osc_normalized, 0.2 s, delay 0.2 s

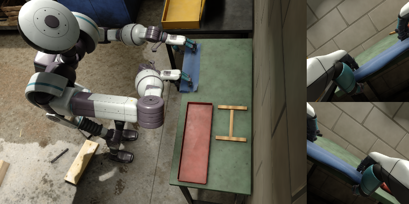R 616 138 825, 50 -1 -87, 87 -1 50, 46, tips 21 26 153, 30 92 155, 5 92 155. L 614 379 825, 48 0 -88, -88 0 -48, 46, tips 22 -26 153, 30 -93 155, 6 -93 155. Base. Camera 873 -739 2190, -26 46 -85, 96 17 -21

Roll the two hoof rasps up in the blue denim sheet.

[0.001, -0.002, 0.002, 0.000, -0.007, 0.007, 0.37, 0.001, -0.006, 0.000, 0.000, 0.000, -0.006, 0.000, 0.009, -0.005, 0.000, 0.000, 0.000, 0.000, 0.000, 0.000, 0.35, -0.001, -0.007, -0.006, 0.000, 0.000, 0.000, 0.000, 0.000, 0.000, 0.000, 0.000, 0.000]
